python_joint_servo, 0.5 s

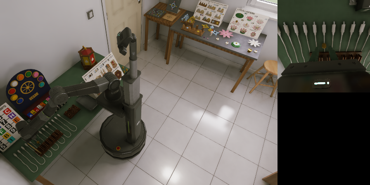R joints -72 78 36 0 66 68, 346 668 51, 0 0 -100, 6 -100 0, 33. Torso joints 506. Base. Camera -686 750 1469, 33 -53 -78, -84 -54 1
arm.servo_j([-1.255, 1.358, 0.621, 0.000, 1.158, 1.191])
arm.gripper.move(0.033)
torso.move(0.506)
base.move(0.000, 0.000, 0.000)

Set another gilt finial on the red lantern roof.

arm.servo_j([-1.256, 1.388, 0.617, 0.000, 1.133, 1.192])
